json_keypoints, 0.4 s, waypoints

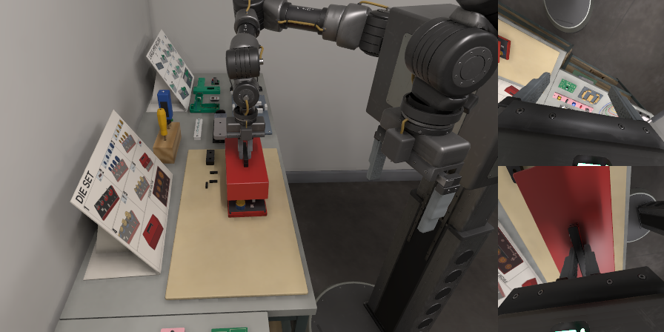R 432 -310 157, 0 0 -100, -97 25 0, 14. L 371 229 422, 0 0 -100, 0 100 0, 110. Base. Camera 713 523 755, -27 -76 -59, -95 32 2
{"right": {"points": [431.4, -310.3, 277.5, 448.0, -314.0, 157.5, 415.3, -305.7, 157.5]}, "left": {"points": [370.6, 229.0, 541.9, 370.5, 294.1, 421.9, 370.7, 164.1, 421.9]}, "base": [0.0, 0.0, 0.000]}

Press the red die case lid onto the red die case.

{"right": {"points": [431.0, -310.7, 243.3, 440.9, -312.9, 123.3, 421.1, -307.9, 123.3]}, "left": {"points": [370.7, 229.6, 541.7, 370.6, 294.6, 421.7, 370.8, 164.6, 421.7]}, "base": [0.3, 0.0, 0.000]}
